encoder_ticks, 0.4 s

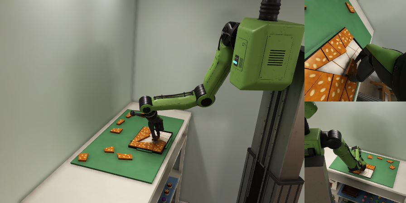R joints 4 22 78 -109 105, 322 -380 893, -21 25 -94, -47 -87 -13, 32, tips 15 13 124, 15 75 126, 6 44 67, -10 41 60. Torso joints 925. Base. Camera 623 964 1618, -18 -92 -36, -98 16 7
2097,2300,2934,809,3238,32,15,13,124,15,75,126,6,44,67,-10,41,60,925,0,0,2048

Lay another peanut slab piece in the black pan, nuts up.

2100,2293,2907,831,3237,16,15,18,124,15,70,125,6,44,67,-10,41,60,925,0,0,2048
